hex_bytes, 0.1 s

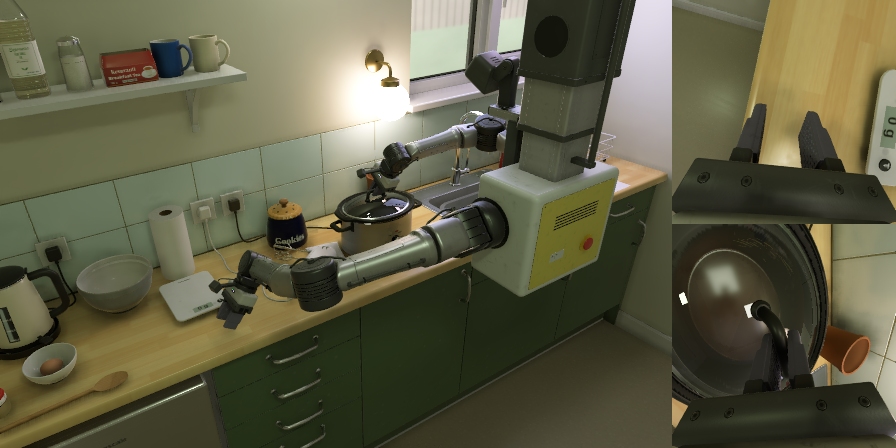R 111 730 1583, -36 85 39, -44 -52 73, 12. L -340 881 1085, -50 80 -34, -57 0 82, 38. Base. Camera 1116, -2 48 88, 100 4 0

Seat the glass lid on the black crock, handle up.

7F97F7806800800800991800800800800800800999800800800
